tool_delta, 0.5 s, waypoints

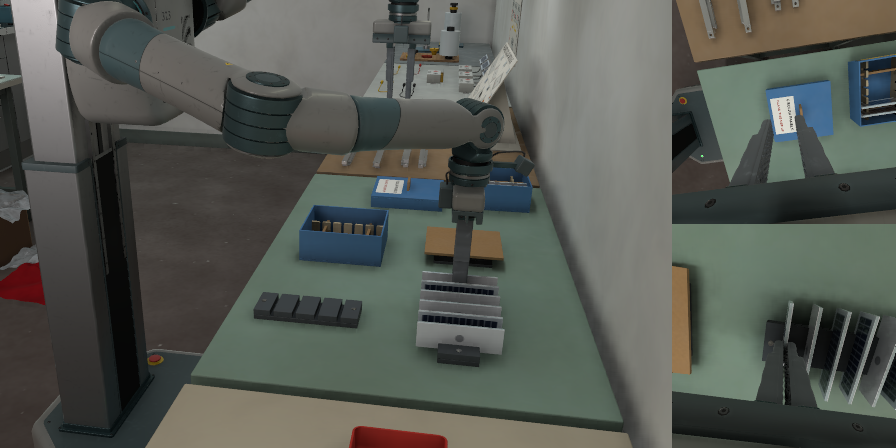R 216 509 1033, 0 100 0, -16 0 -99, 4. L 152 319 1597, 0 100 -1, 99 0 -15, 30. Base. Camera 557, 1 38 93, 100 -2 0

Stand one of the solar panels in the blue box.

R477486431500500486496 L500500500 B500500500
